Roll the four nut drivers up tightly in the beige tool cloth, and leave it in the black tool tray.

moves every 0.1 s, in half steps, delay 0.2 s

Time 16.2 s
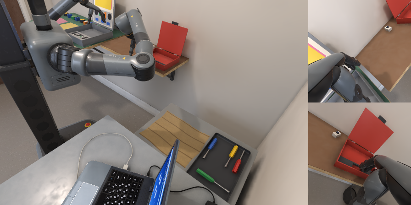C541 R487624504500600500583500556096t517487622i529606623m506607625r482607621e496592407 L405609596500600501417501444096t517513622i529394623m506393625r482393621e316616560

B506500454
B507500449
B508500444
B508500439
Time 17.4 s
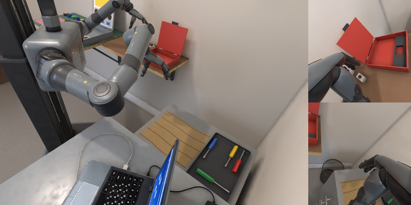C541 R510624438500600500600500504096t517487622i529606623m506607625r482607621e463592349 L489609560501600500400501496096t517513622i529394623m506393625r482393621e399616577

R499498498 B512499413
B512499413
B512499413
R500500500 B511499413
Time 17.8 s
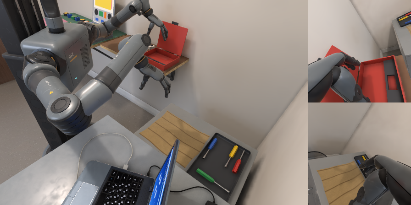C541 R508624410500600500598500481096t517487622i529606623m506607625r482607621e445592336 L515609533501600500402501518096t517513622i529394623m506393625r482393621e426615571

B511499414
B511499416
B511499419
B511499421
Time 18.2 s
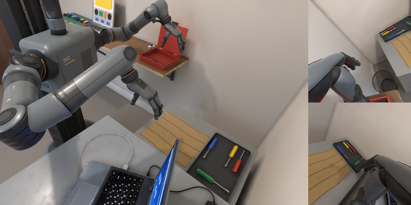C541 R498624379500600500590500457096t517487622i529606623m506607625r482607621e419592323 L536609497501600500410501543096t517513622i529394623m506393625r482393621e461615556

B510499424
B510499428
B509499432
L499500502 B508500436
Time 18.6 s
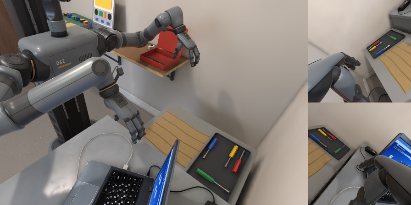C541 R481624351500600500576500435096t517487622i529606623m506607625r482607621e386592318 L548609454501600500424501565096t517513622i529394623m506393625r482393621e493615529

B508500440
R499500502 B508500445
R502500501 B507500450
B506500456
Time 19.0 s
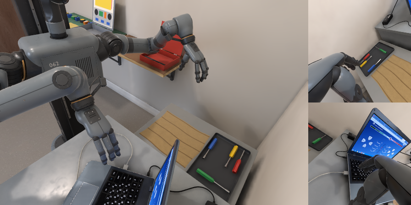C541 R463623334500600500562500421096t517487622i529606623m506607625r482607621e365592320 L550609423501600500438501578096t517513622i529394623m506393625r482393621e509615507

L499500502 B505500462
B504500467
B504500473
R501500502 L501500502 B503500480
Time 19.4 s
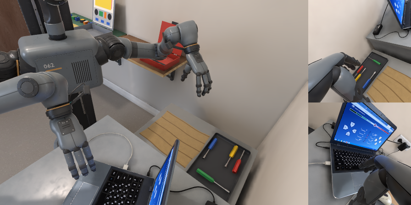C541 R452624326500600500552500415096t517487622i529606623m506607625r482607621e355592322 L547609404501600500447501585096t517513622i529394623m506393625r482393621e516616495

L501500502 B502500486
B501500492
hold
hold
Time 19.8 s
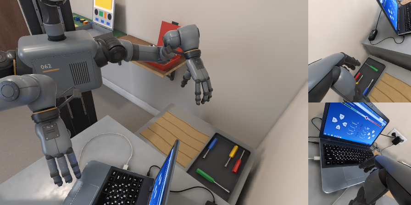C541 R444624322500600500546500411096t517487622i529606623m506607625r482607621e347592325 L545609393501600500454501589096t517513622i529394623m506393625r482393621e520616485

hold
B500500500
Lr500505501
Lr502527499
Lr505559479
Lr504560453
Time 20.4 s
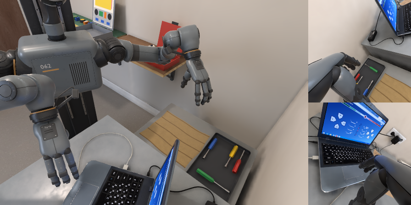C541 R444624321500600500546500411096t517487622i529606623m506607625r482607621e347592325 L545609392501600500454501589096t517513622i529394623m506393625r482394621e520616485

Lr502538449
hold
hold
Lr500499496
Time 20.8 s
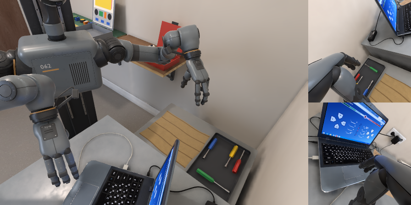C541 R444624321500600500546500411096t517487622i529606623m506607625r482607621e347592325 L545609392501600500454501589096t517513622i529394623m506393625r487460581e520616485

L499508502t500496501i500504501m500504500
L496532505500502500500t500490502i499509501m500510500
L495560511500504500500t500489502i499511501m500512500r500500499
L493582515502506501500t500489501i499512500m500512500
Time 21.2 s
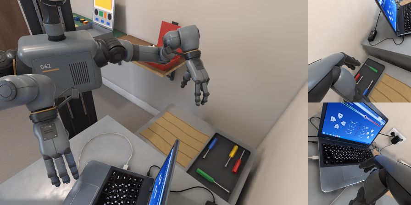C541 R444624321500600500546500411096t517487622i529606623m506607625r482607621e347592325 L545610393501600500454501589096t517511622i529396624m506395625r487459567e519618486

L492594519502506501500t500489500i499512500m500512500
L490600518502506501500t500491500i499512500m500512500
L490600518502506501500t500490500i499512500m500512500
L492600519502508501500t500489500i500505500m500510500
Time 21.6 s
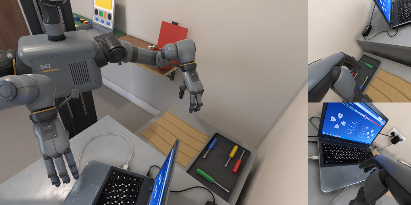C541 R444624321500600500546500411096t517487622i529606623m506607625r482607621e347592325 L544626395500600500457500590072t517498624i528410625m506409625r487460567e512626491

L492602519500508500500t500491500i500505500m500505500
L490602518500506500500t500501500i500502500m500501500
L490600520502506501500t500493499i499509499m500506499r500500499
L492598519502506501500t500499500i500502500m500502500r500500501
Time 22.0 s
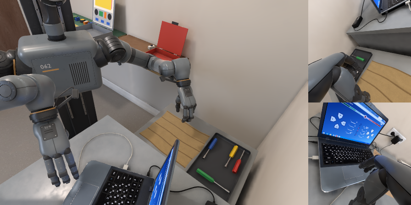C541 R444624321500600500546500411096t517487622i529606623m506607625r482607621e347592325 L542651400500600501463499593048t517485624i526421625m506421625r487460567e498635500

L493590517502506501500t500494499i500503499m500503499r500500499
L494572513t499500500i500497500m500498500r500500501
L495548509500502500500t499500500
L496522505t500501500
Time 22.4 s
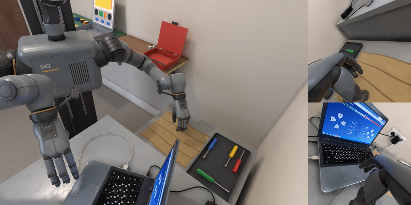C541 R444624321500600500546500411096t517487622i529606623m506607625r482607621e347592325 L540670403499600503467497594042t517483624i526425624m506424624r487460567e491637502

hold
hold
hold
Le510484507
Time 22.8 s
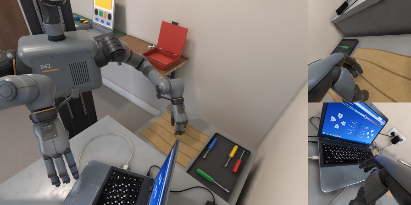C541 R444624321500600500546500411096t517487622i529606623m506607625r482607621e347592325 L540676404499600503468497595044t517483623i526423624m506423624r487460567e489638503

Le524458518
Le531442522
Le532436520
Le531434516
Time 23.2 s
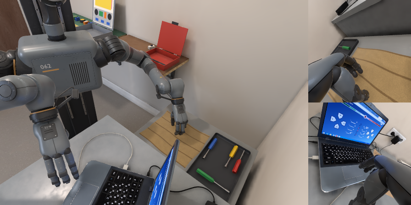C541 R444624321500600500546500411096t517487622i529606623m506607625r482607621e347592325 L540676404499600503468497595044t517483623i526423624m506423624r487460567e493631506

L502498501e528438511
Le519458506
L500500500
hold
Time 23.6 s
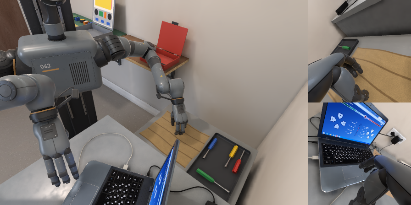C541 R444624321500600500546500411096t517487622i529606623m506607625r482607621e347592325 L540676404499600503468497595044t517483623i526423624m506423624r487460567e499618509

hold
hold
L500516494
L499534489
L500536492
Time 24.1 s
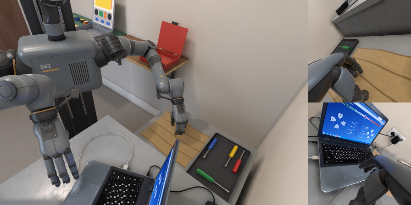C541 R444624321500600500546500411096t517487622i529606623m506607625r482607621e347592325 L540677404499600503468497595044t517483623i526423624m506423624r487460567e499619508

L500528494
L499524498
L498518499
L499512502
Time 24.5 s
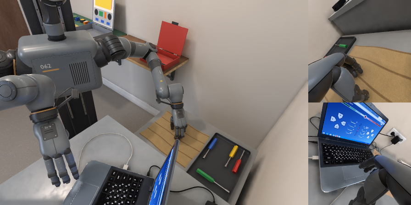C541 R444624321500600500546500411096t517487622i529606623m506607625r482607621e347592325 L540684402499600503468497595044t517483623i526423624m506423624r487460567e500622507

Li500499501m500500501
hold
Li500498501m500499501
L496512505
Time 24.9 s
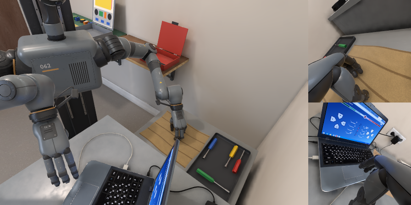C541 R444623322500600500546500411096t517487622i529606623m506607625r482607621e347592325 L540684402500600501468499595042t517483623i526424624m506424624r487460567e499622507

L491510510
L485508516i500497501
L479506521m500499501
L477506520
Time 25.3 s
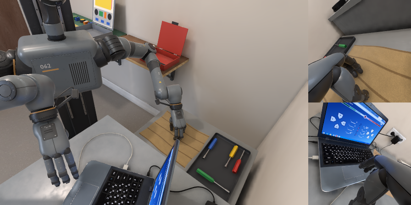C541 R444624322500600500546500411096t517487622i529606623m506607625r482607621e347592325 L539684403500600501468499595044t517483623i526422625m506423624r487460567e498622507

L480504519i500501500
L482500518i500502499
L490488512i500502499
L496476505m500501500
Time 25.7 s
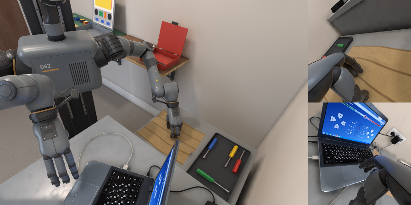C541 R444624321500600500546500411096t517487622i529606623m506607625r482607621e347592325 L535684407500600502468498595045t517483623i526421625m506422625r487460567e494621511

L499480502
L498492499m500501499
hold
hold
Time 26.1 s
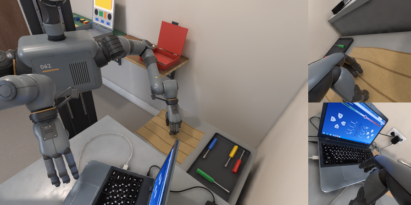C541 R444624321500600500546500411096t517487622i529606623m506607625r482607621e347592325 L534681408499600502468498595044t517483623i526423624m506423625r487460567e493619512

L512476495500492500500t500498500i500502500m500503500
L528456490500482500500t500495500i500505500m500505500
L558466476500476500500
L588488466500474500500t500496500i500504500m500504500
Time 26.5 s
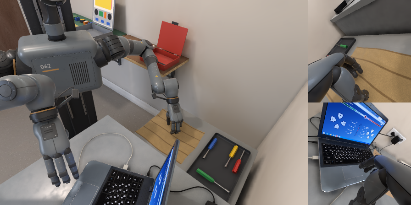C541 R444623322500600500546500411096t517487622i529606623m506607625r482607621e347592325 L536676407499600502462497592040t517482623i526424624m506425624r487460567e495619511

L602498462498472499500t500499500i500501500m500501500
L602500460498472499500t501490498i500505499m500505498r500500498
L602498460499472498500t500501500i500499500m500501500r500500499
L602498460501472498500t500493499i500504500m500504500r500500498
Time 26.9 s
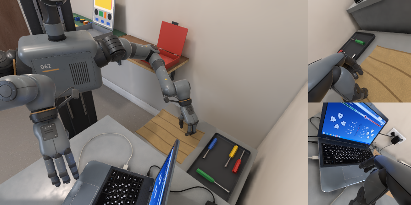C541 R444624321500600500546500411096t517487622i529606623m506607625r482607621e347592325 L554674399498600502445498584033t517478623i526428624m506429624r487460567e503622503

L600500459501474498500t499503501i500500501m500499501r500500501
L598502461499474498500t500496500i500502500m500501500r500500501
L581500468499478498500t500503500i500499500m500498500
L557500478499484498500t500502500
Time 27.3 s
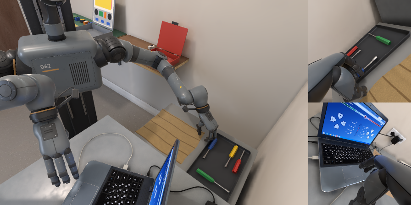C541 R444624321500600500546500411096t517487622i529606623m506607625r482607621e347592325 L579674389498600501428498569027t517474623i526430625m506431624r487460566e517626484

L531500488
L509502497501498498500
hold
hold
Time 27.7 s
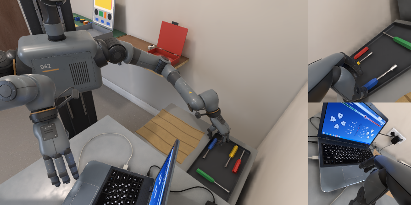C541 R444624321500600500546500411096t517487622i529606623m506607625r482607621e347592325 L587674386498600501423498564030t517476623i526430624m506430624r487460567e519627478

L487506509503498503500
L478512516506498508500
L476514518505498510500
L478514516506498508500
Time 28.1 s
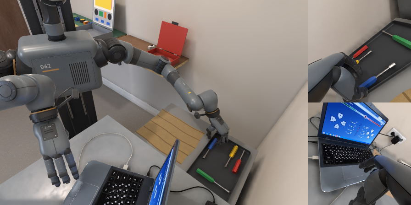C541 R444624321500600500546500411096t517487622i529606623m506607625r482607621e347592325 L585675387497600503422496563030t517476623i526430624m506430624r487460567e519627478

L484518512505500506500
L492518506e499498504
L498512501
L502504499
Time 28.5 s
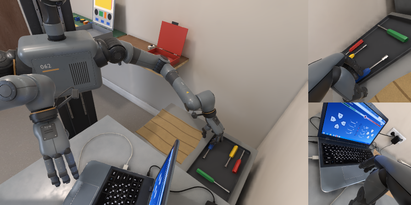C541 R444624321500600500546500411096t517487622i529606623m506607625r482607621e347592325 L581678391492599506422490562030t517476623i526430624m506430624r487460567e518627480

L511504493m500500501
L519504485
L525504480i500497501
L525508480m500497501
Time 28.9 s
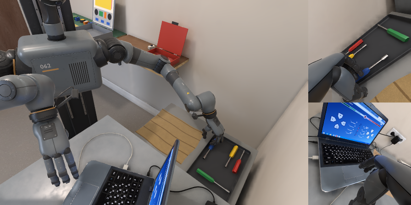C541 R444623322500600500546500411096t517487622i529606623m506607625r482607621e347592325 L583679389492600506422490562027t517476623i525432624m506432624r487460567e519627479

L525506480i500496501
L520508481
L512506489i500499500
L506496495i500501500
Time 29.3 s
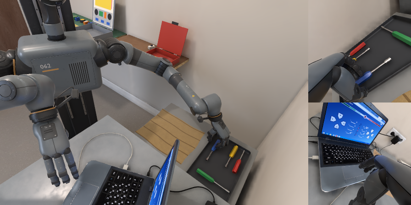C541 R444624321500600500546500411096t517487622i529606623m506607625r482607621e347592325 L588680385491599506422489562030t517476623i526429625m506429625r487460567e521628471

L504480499497500497500
L506470495495498494500m500501500
L509474492495498490500
L511484493493500489500
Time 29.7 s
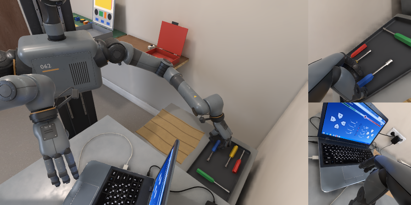C541 R444623322500600500546500411096t517487622i529606623m506607625r482607621e347592325 L590676384493600504422492562030t517476623i526430625m506429625r487460567e522627471

L507492496494500494500
hold
hold
hold
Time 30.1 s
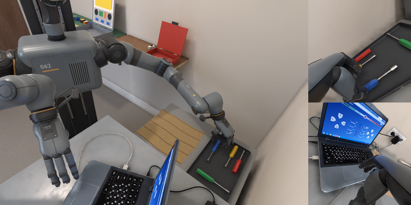C541 R444624321500600500546500411096t517487622i529606623m506607625r482607621e347592325 L591674382498600501421498562030t517476623i526430625m506430625r487460567e521627472

L498518499
L498534501
L499538502
L500532500
L498526499
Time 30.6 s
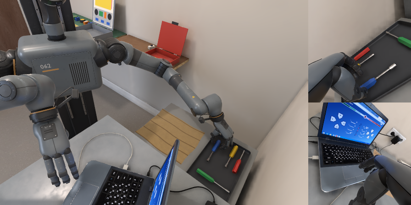C541 R444624321500600500546500411096t517487622i529606623m506607625r482607621e347592325 L591679383498600501421498562030t517476623i526430625m506430625r487460567e520630472

L500522500
L500514500
hold
Lm500499500
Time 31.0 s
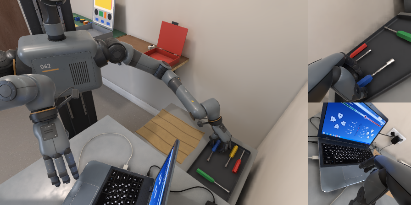C541 R444623322500600500546500411096t517487622i529606623m506607625r482607621e347592325 L591683382499600500421499562029t517476623i526431625m506431624r487460567e520631471

L498510501502500501500
hold
Li500498500
Lt500498500i500502500m500503500
Lt500496500i500504500m500505500
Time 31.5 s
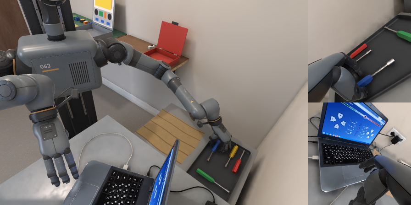C541 R444624322500600500546500411096t517487622i529606623m506607625r482607621e347592325 L591683382500600500421500562029t517476623i526431624m506430624r487460567e519631471

hold
L497510503t500496500i500504500m500505500
Lt500497500i500505500m500505500
Lt500497500m500505500
Lt500497500i499506499m500505500
